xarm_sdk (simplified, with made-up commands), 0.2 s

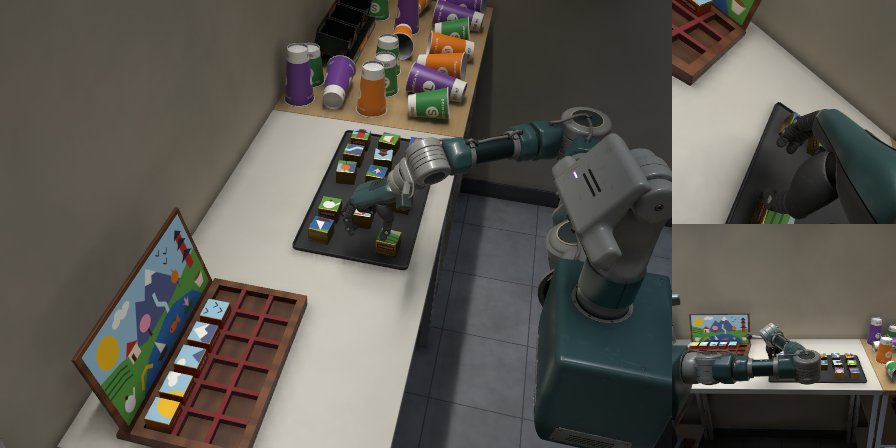R 445 -349 83, 1 0 -100, 100 -8 1, 51, tips 15 14 124, 24 79 126, 6 79 125, -10 41 66, -21 39 59. Base. Camera 248 700 1032, 19 -73 -66, -97 -25 0
arm.set_servo_cartesian([445.3, -348.8, 82.9, 179.2, 0.0, 85.5])
arm.set_gripper_position(447)
arm.move_thumb(14.9, 13.9, 124.5)
arm.move_index(23.9, 79.4, 125.5)
arm.move_middle(6.5, 79.4, 125.4)
arm.move_ring(-9.7, 40.6, 65.7)
arm.move_little(-21.1, 39.4, 59.2)
base.move(0.0, 0.0, 0.0)

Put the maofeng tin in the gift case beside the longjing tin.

arm.set_servo_cartesian([415.2, -380.5, 74.4, 179.7, 0.2, 84.9])
arm.set_gripper_position(448)
arm.move_thumb(15.0, 13.7, 124.5)
arm.move_index(23.9, 78.7, 125.5)
arm.move_middle(6.4, 78.9, 125.4)
arm.move_ring(-9.7, 40.1, 65.1)
arm.move_little(-20.7, 39.2, 59.6)
base.move(0.1, -0.2, 0.0)
